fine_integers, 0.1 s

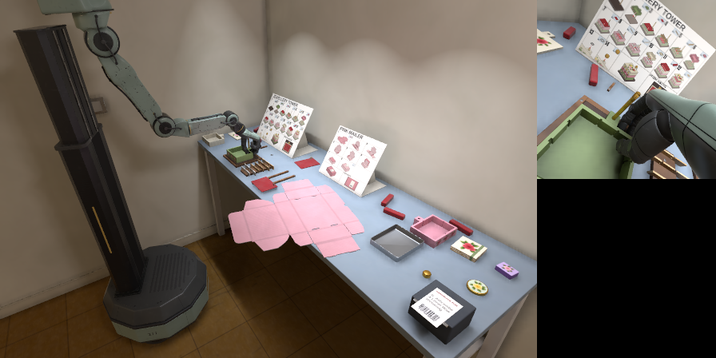R 637 241 44, -5 1 -100, 93 36 -5, 15, tips 20 38 148, 32 72 150, 9 72 150, -14 51 70. Base. Camera 507 -1412 824, 12 86 -50, 99 -16 -5
63657,24054,4387,-17457,-25500,308,1536,1970,3790,14829,3165,7235,14994,853,7238,14960,-1416,5066,6997,0,0,0

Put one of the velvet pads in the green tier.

63667,24061,4476,-17467,-25519,272,1572,1970,3890,14829,3095,7314,15019,853,7382,14970,-1316,4966,7697,-3,0,-6
